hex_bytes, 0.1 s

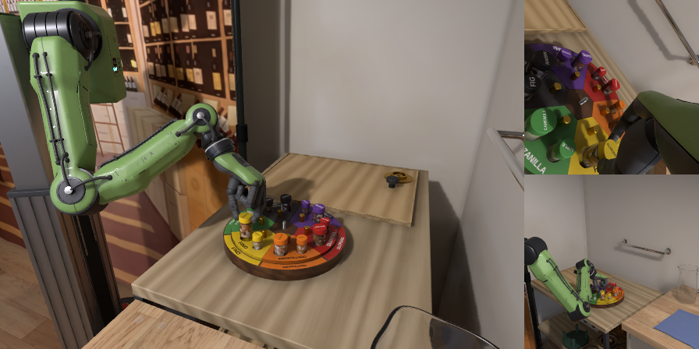R -43 356 625, -9 96 -25, 95 0 -32, 13, tips 16 28 124, 15 66 125, 7 45 62, -11 43 56. Base. Camera 444, -1 38 92, 100 2 0

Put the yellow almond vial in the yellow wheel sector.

7FB81080F7FC8077E2FFF800800800800800800800800800800800800800800800
